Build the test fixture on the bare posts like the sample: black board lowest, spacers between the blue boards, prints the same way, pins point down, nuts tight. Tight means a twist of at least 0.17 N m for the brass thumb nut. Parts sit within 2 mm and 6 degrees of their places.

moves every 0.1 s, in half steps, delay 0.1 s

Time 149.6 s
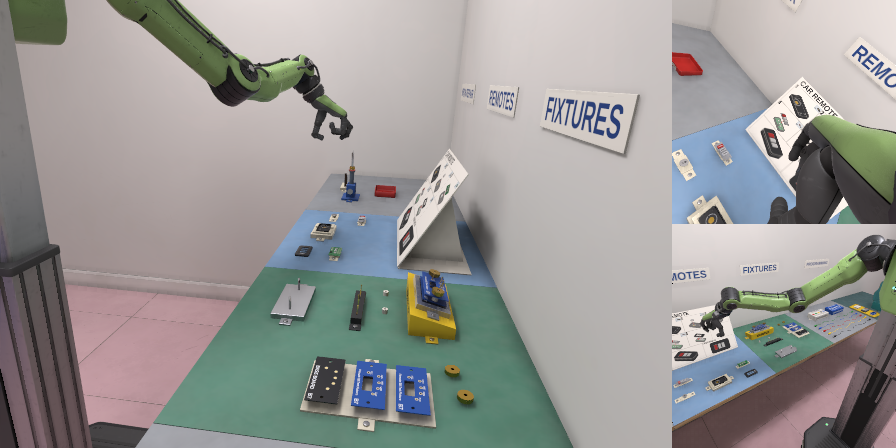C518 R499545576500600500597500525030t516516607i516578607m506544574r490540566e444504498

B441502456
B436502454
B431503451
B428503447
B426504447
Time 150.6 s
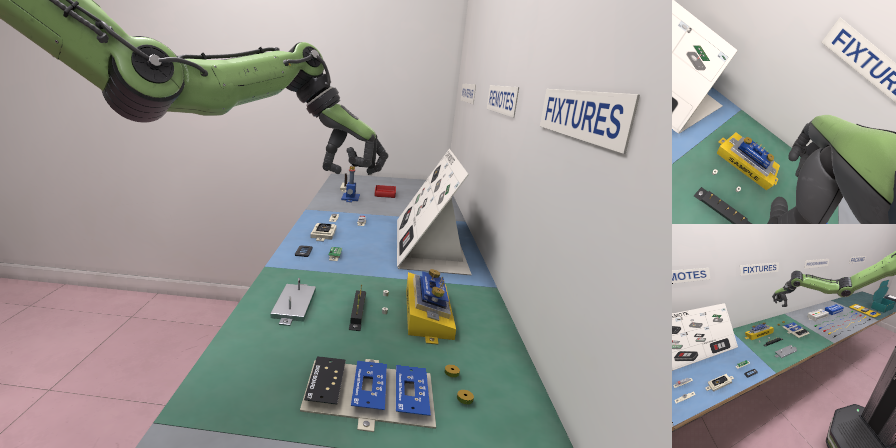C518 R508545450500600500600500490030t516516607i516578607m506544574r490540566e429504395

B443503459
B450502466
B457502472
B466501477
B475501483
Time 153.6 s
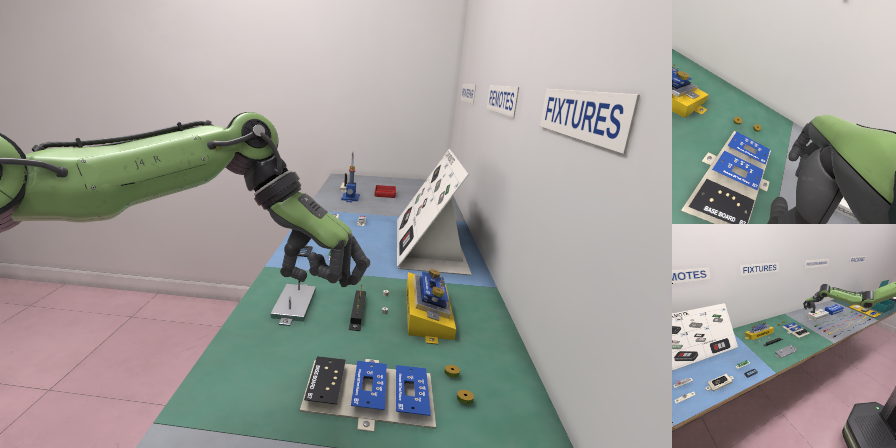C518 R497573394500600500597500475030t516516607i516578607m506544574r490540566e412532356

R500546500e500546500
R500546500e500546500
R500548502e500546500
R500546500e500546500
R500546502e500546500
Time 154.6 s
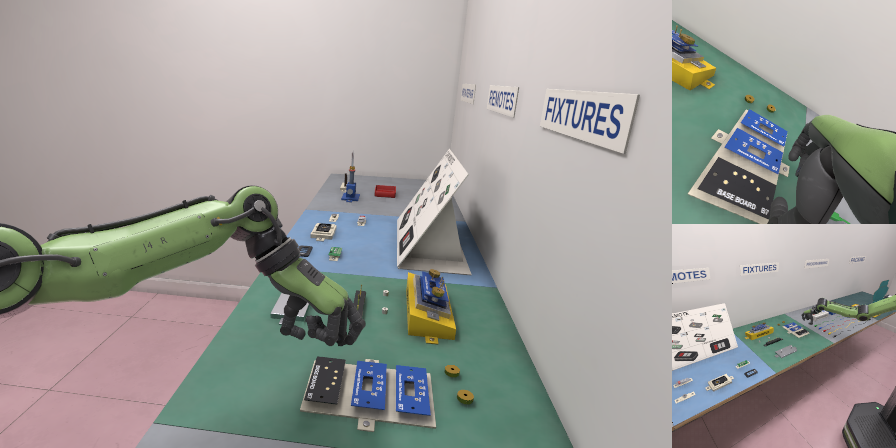C518 R497597394500600500597500475030t516516607i516578607m506544574r490540566e412556356

R500528500e502538500
R500516500e502524500
R500506500
hold
hold
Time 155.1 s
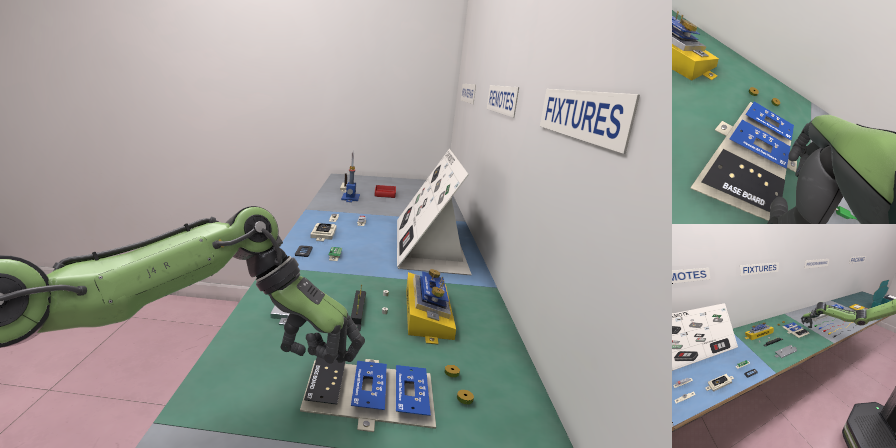C518 R497602394500600500597500475030t516516607i516578607m506544574r490540566e413561356

hold
R502502502
R518500509500492500500
R534500518500486500500
R538500522500486500500
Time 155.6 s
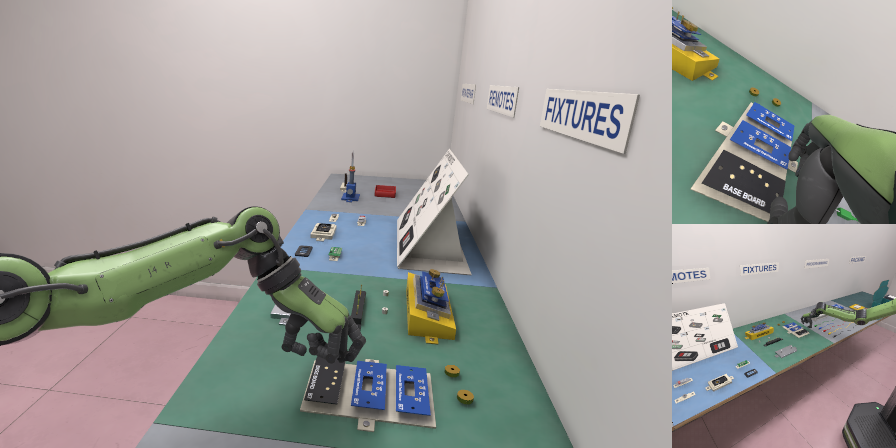C518 R498602395500600500597500476030t516516607i516578607m506544574r490540566e413560358

R531500517500488500500
R518500509
hold
hold
hold
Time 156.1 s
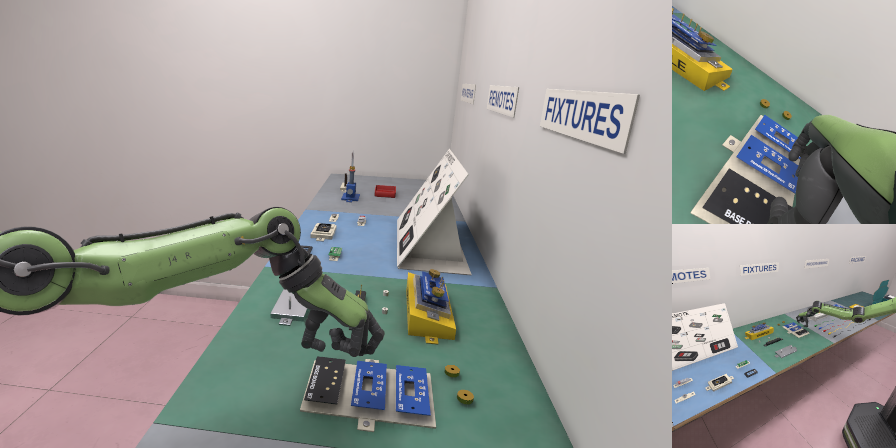C518 R505602398500600500599500485030t516516607i516578607m506544574r490540566e416555364

R490520504500496500500
R483542505500494500500
R477556508500494500500
R481552505500494500500
R485544505500494500500
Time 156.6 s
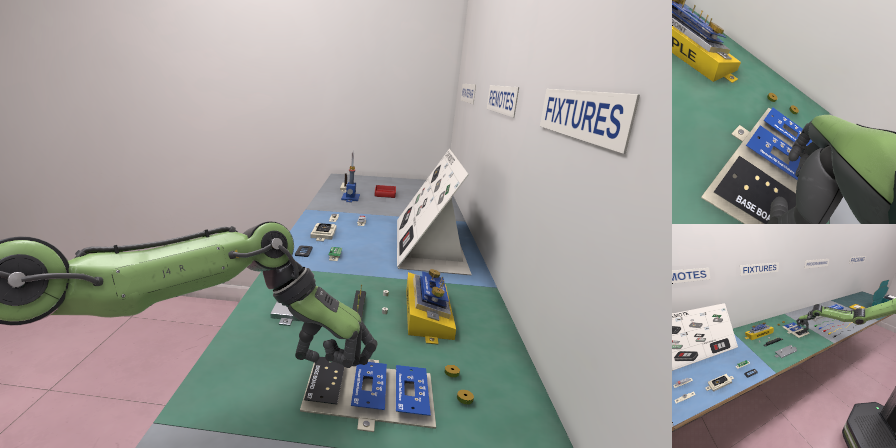C518 R502609399500600500599500488030t516516607i516578607m506544574r490540566e414558363

R490532504500496500500
R494518503500498500500
hold
hold
hold
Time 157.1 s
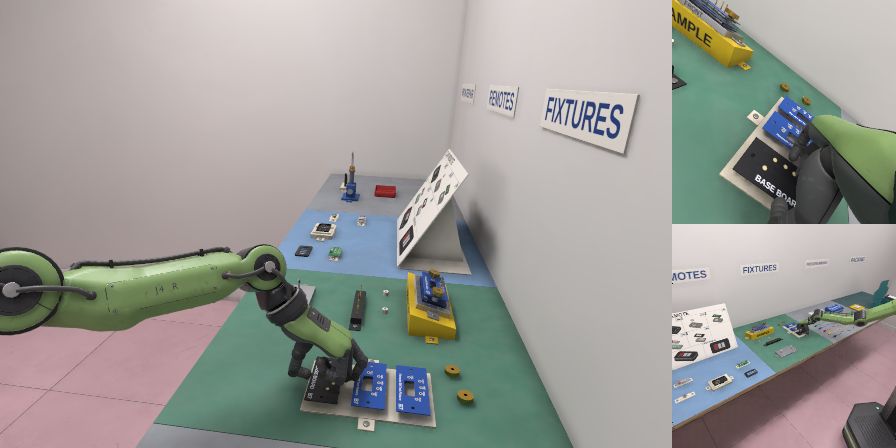C518 R500616400500600500600500491030t516516607i516578607m506544574r490540566e412561363

hold
hold
R502500502
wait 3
R500502498
R498502498
R498502500500500500500
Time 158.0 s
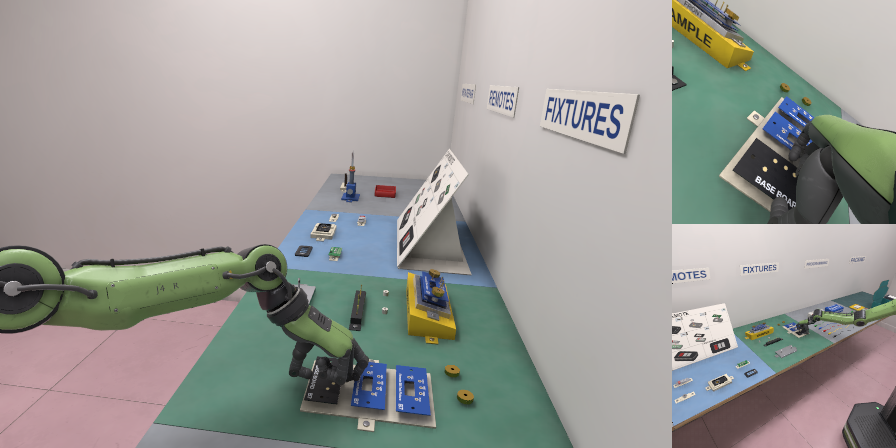C518 R500616400500600500600500491030t516516607i516578607m506544574r490540566e412560363

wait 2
R500500500
Rt500503500i500496501
Rt501505500i501495501
Rt501505499
Rt500501499i500499499
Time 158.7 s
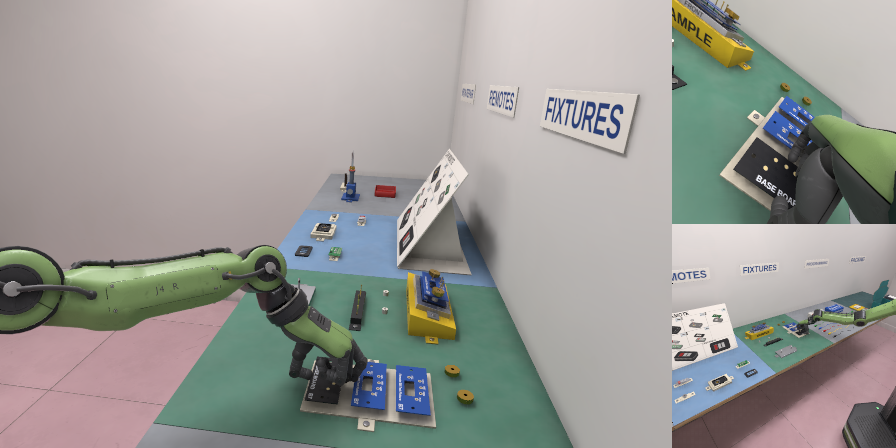C518 R500616400500600500600500491027t516517607i516576608m506544574r490540566e412561363

Rt500503499i500497498m500500497r500500498
Rt500504499i500496498r500500497
Rt500505499i501494499m500500497
Rm500500497r500500497
Rm500500497r500500497
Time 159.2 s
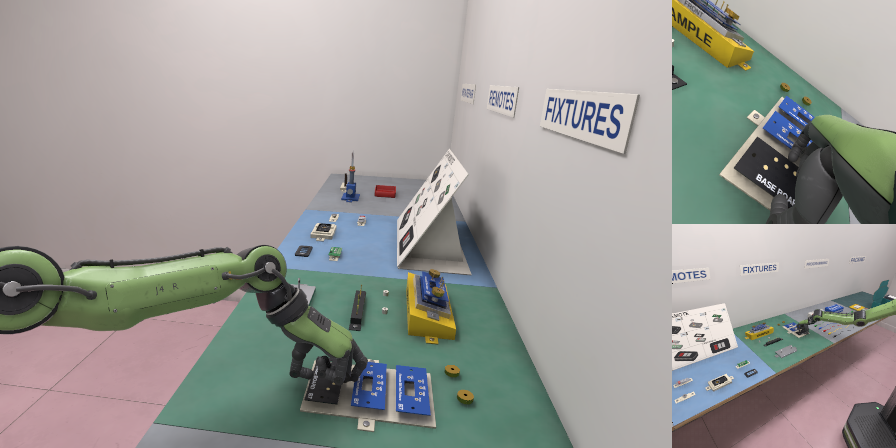C518 R500616400500600500600500491027t516518607i516577608m506544571r490540563e412561363

Rm500500497
Rm500500497r500500497
R500498500
R500488500500502500500m500500497r500501497
R500474500500504500500
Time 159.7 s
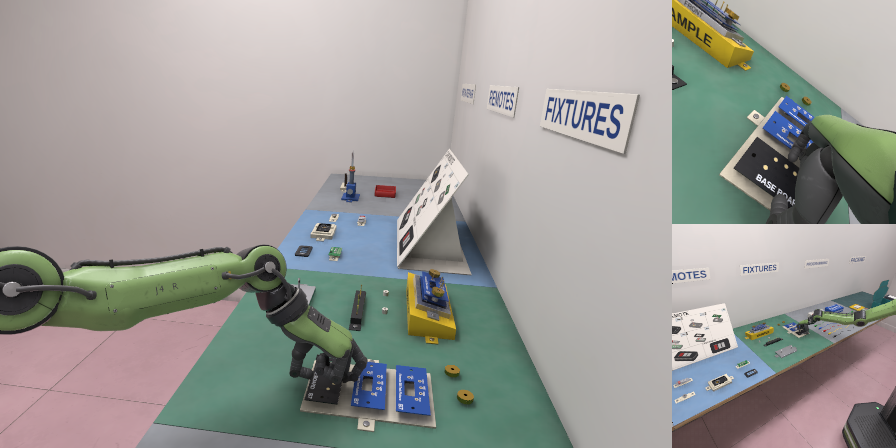C518 R500616400500600500600500491027t516518607i516577608m506544566r490540558e412561363

R491454494500510500500m501500497r500501498
R479440485500518502500
R456450471502528502500
R440470462502534502500m500501499r500502499
R435488455502534500500
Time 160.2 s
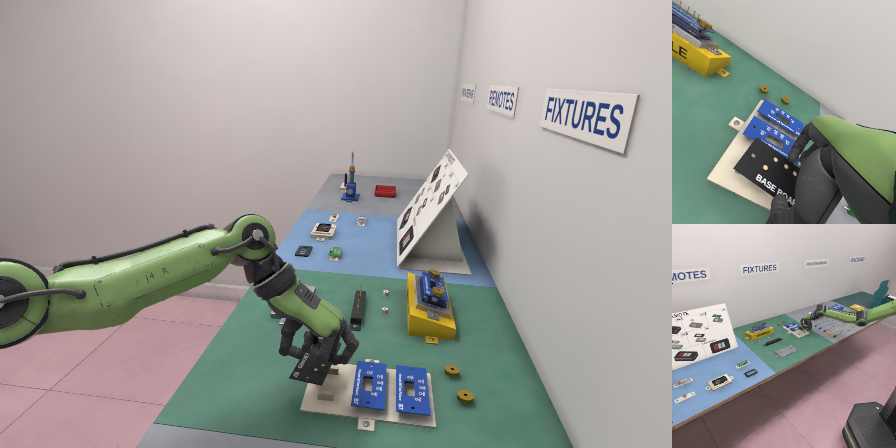C518 R492605395499600501596501472027t516518607i516577608m507544563r490542556e410564354

R440492460502530500500
R452496468502524500500
R466496478502518498500
R482498489
R493500497500504500500
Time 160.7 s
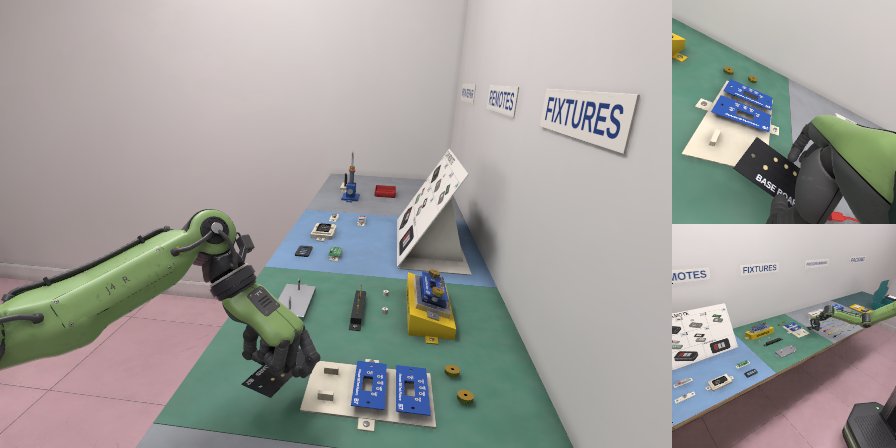C518 R482603388502600503589500455028t516518607i516577608m507545563r490543556e406567345

hold
hold
R500500500 B501500501
B506500510
B516500525
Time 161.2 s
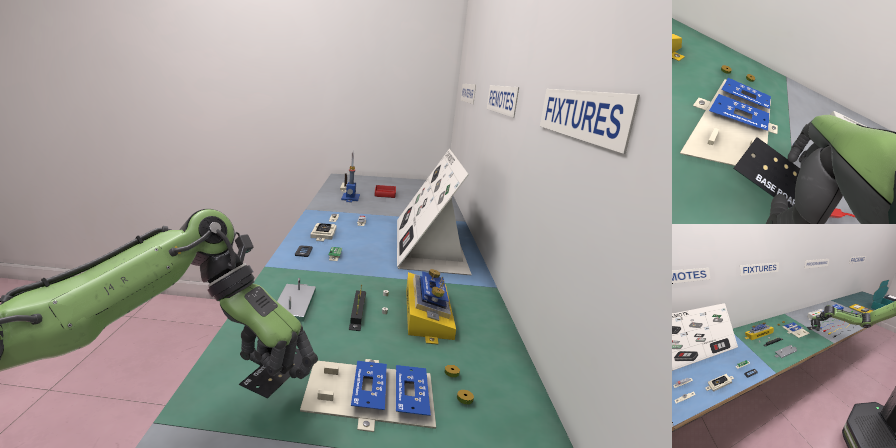C518 R482603389501600503589500455028t516518607i516577608m507545563r490543556e407567346

R501500506 B528501544
B537502559
B542503568
R499500504498500500500 B543503568
B541502563
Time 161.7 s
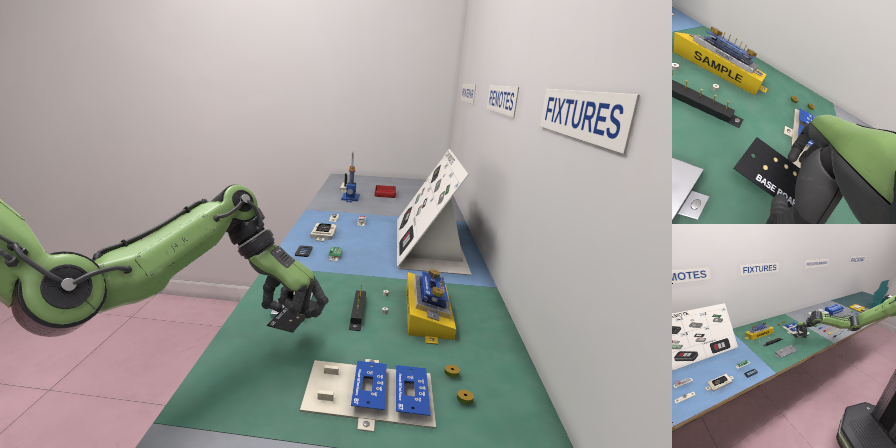C518 R483603435500600503596501472028t516518607i516577608m507545563r490543556e416567374

R498498498 B535502553
B526501540
R499500496 B514500522
R499498494
R499496492
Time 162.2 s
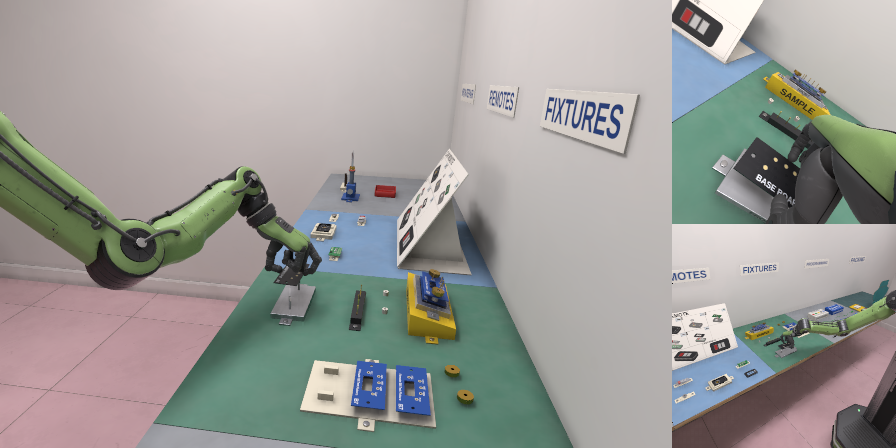C518 R479604471500600502599501486028t516518607i516577608m507545563r490543556e422567406

hold
hold
R501502504
hold
hold
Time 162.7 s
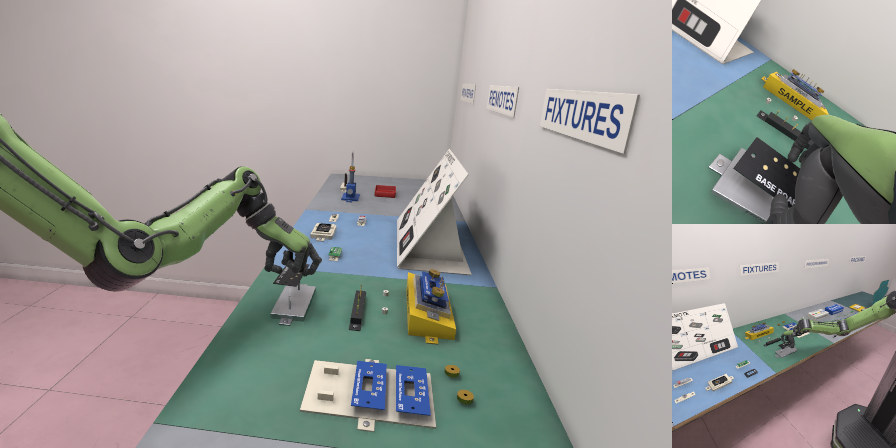C518 R479603470500600503599500486028t516518607i516577608m507545563r490543556e422567405

R503512495498496500500
R505526493498492498500
R507530493498492498500
R505522493498494498500
R503512495
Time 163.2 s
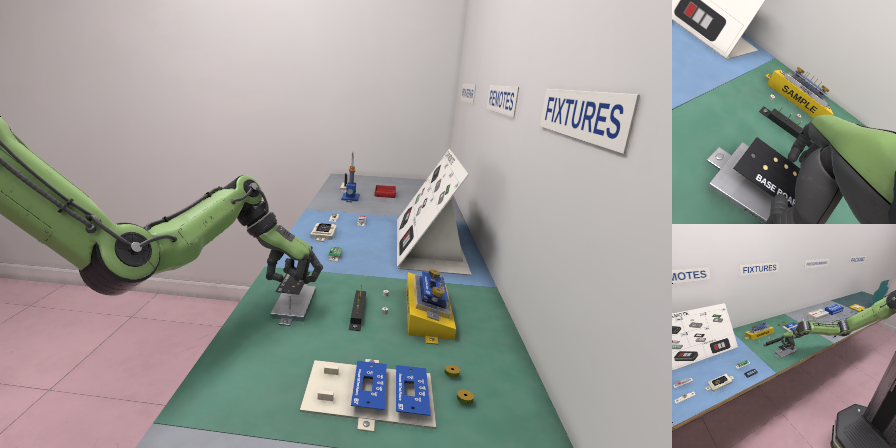C518 R480608468501600501600499490028t516518607i516577608m507545563r490543556e421568404

hold
hold
hold
R498502500500500500500
R498506500
R500508500
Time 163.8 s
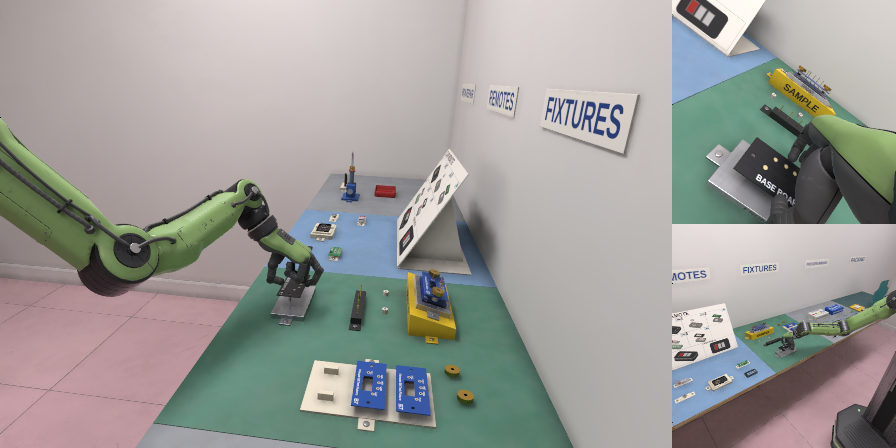C518 R480610468501600501600499491028t516518607i516577608m507545563r490543556e421569403

R500508500
R500504500500500500500
hold
hold
R498496502504500497500
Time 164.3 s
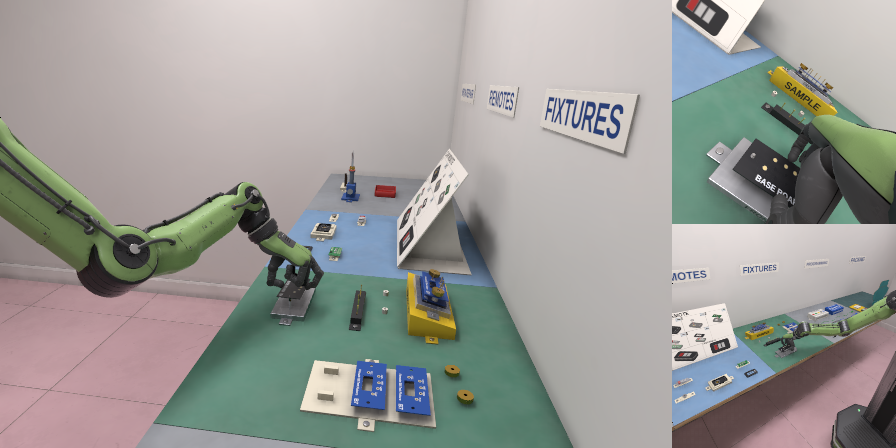C518 R480611468500600501600500491028t516518607i516577608m507545563r490543556e421569403

R498492502505500495500
R498490500505500495500t499504499i501493497
R500490500505500495500
hold
hold
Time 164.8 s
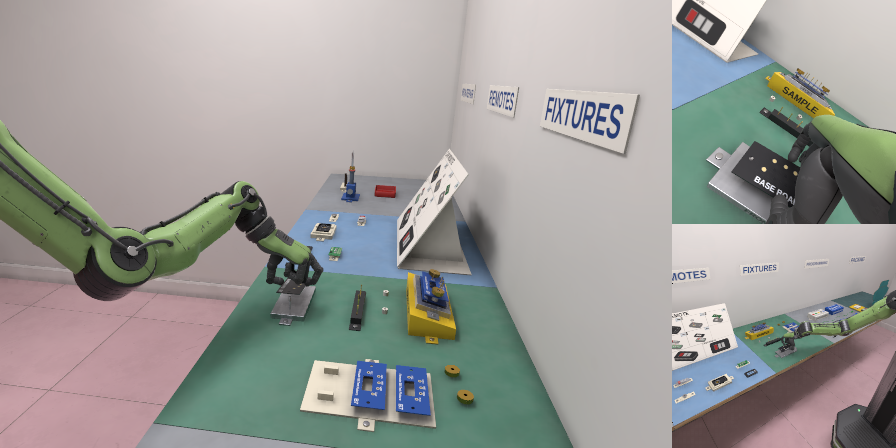C518 R480609468504600505600497491028t516517607i516576607m507545563r490543556e421569401

hold
R500502500502500500500
hold
R500502500504500497500
R500502500504500497500
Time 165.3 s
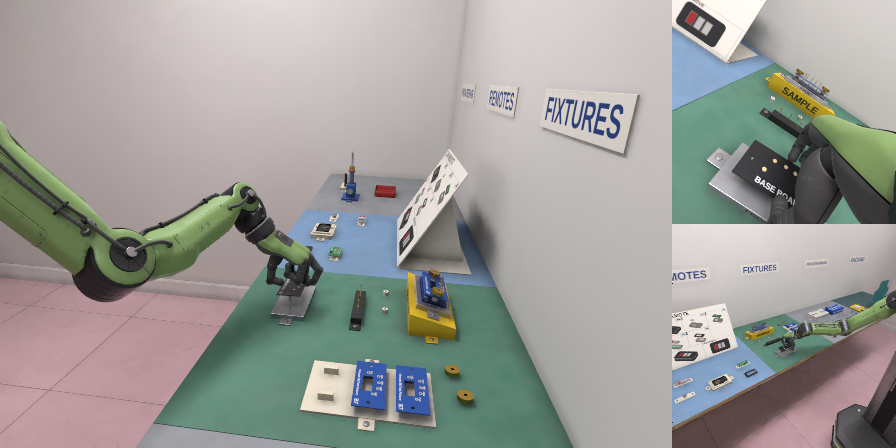C518 R481609468504600506600496491028t516517607i516576607m507545563r490543556e421569400

R500508498
R500510500502500500500
R498508500
hold
hold
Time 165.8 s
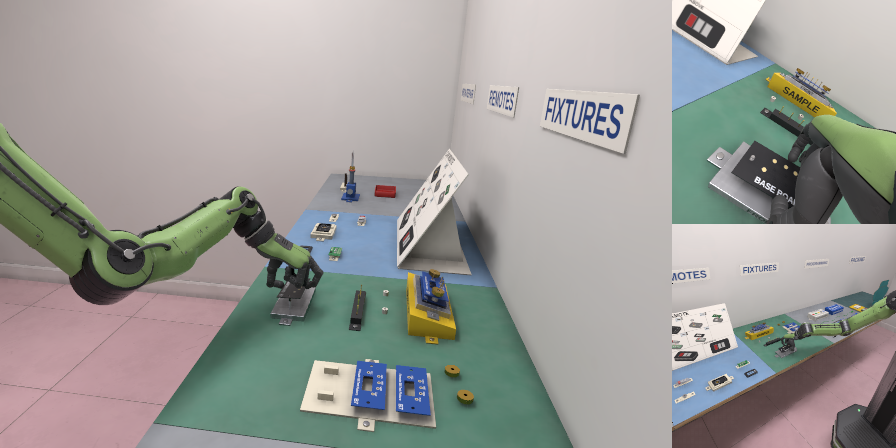C518 R481611468505600508599496491028t516517607i516576607m507545563r490543556e420570399

R498494500502502498500
R500486500506502497500
hold
R500494500
hold
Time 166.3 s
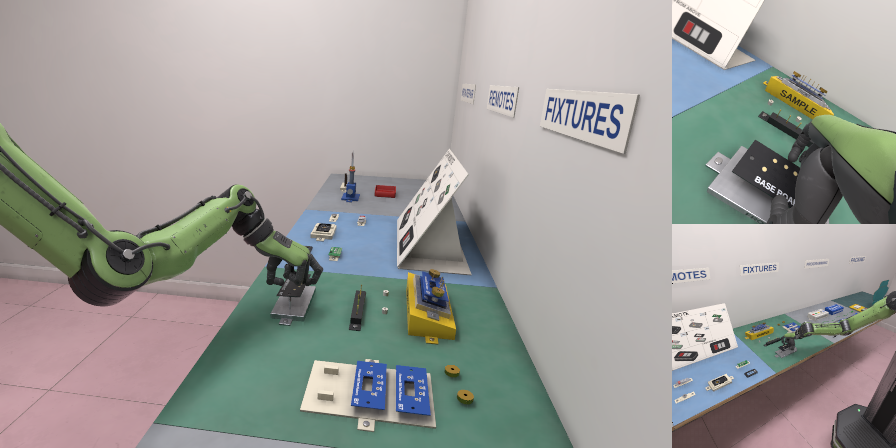C518 R481609468507599511599494490028t516517607i516576607m507545563r490543556e421569398

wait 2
R498500500498500500500
R500502500496500503500
R500504502
R500506500
R498508500
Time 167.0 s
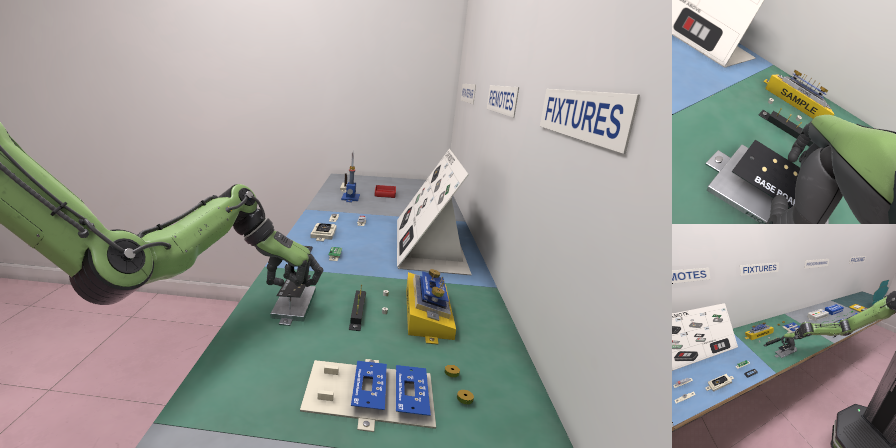C518 R481610469506599509599495490028t516517607i516576607m507545563r490543556e420569399

R500508498
hold
R500504500
hold
R498498500
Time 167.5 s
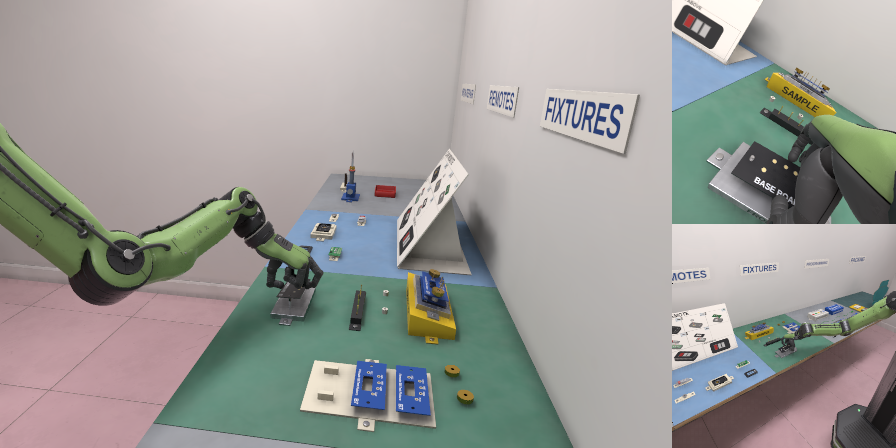C518 R481611468505599509599496490028t516517607i516576607m507545563r490543556e420570399

R498490500504500497500
R498484500507500495500
hold
R500494500
hold
